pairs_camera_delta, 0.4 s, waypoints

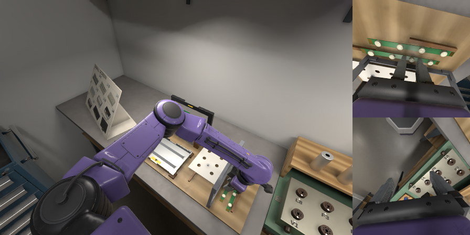R 442 348 300, 0 74 67, -23 -65 72, 94. L 225 284 684, -18 57 80, -62 57 -55, 28. Base. Camera 701, 0 -74 -67

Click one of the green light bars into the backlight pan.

R: position x=+0 y=+0 z=+0 | L: position x=+0 y=+1 z=+1 rotation rx=+0.0 ry=+0.4 rz=-0.4 grip=-28
